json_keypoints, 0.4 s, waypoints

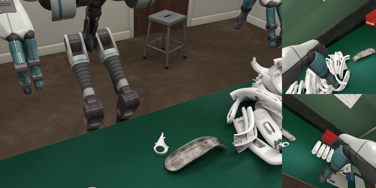R 692 -383 334, 0 0 -100, 100 0 0, 119, tips 21 -14 152, 30 130 154, 6 130 155. L 770 246 339, 0 0 -100, -100 0 0, 119, tips 22 14 152, 30 -130 154, 6 -130 154. Camera 1297 -396 655, -73 37 -58, 45 90 1
{"right": {"points": [691.8, -382.6, 454.1, 622.2, -382.6, 334.2, 761.2, -382.6, 334.1], "thumb": [21.2, -13.5, 151.9], "index": [30.0, 129.6, 153.6], "middle": [5.7, 130.2, 154.5]}, "left": {"points": [770.4, 246.3, 458.6, 700.7, 246.3, 338.7, 839.7, 246.2, 338.5], "thumb": [21.5, 13.6, 151.9], "index": [29.9, -129.6, 153.6], "middle": [5.8, -130.1, 154.5]}}

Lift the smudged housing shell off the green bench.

{"right": {"points": [691.4, -382.8, 454.4, 638.0, -382.7, 334.4, 744.8, -382.7, 334.4], "index": [22.5, 129.6, 152.6], "middle": [7.7, 55.5, 103.5]}, "left": {"points": [770.1, 246.1, 459.0, 700.4, 246.1, 339.1, 839.4, 246.0, 338.9]}}
